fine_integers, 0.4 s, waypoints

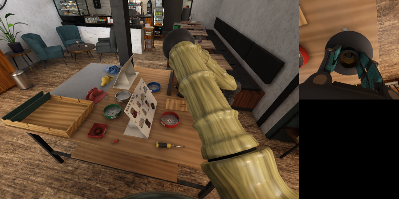R 581 -656 173, 0 -1 -100, -85 -53 0, 55. Base. Head -16 40. Camera 132 -25 818, 74 -21 -64, -27 -96 0
58111,-65573,17285,27460,-15162,92,5484,0,0,0,-2779,6978

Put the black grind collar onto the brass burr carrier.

58045,-65194,16927,27516,-15197,-70,6983,-6,5,2,-2766,6975
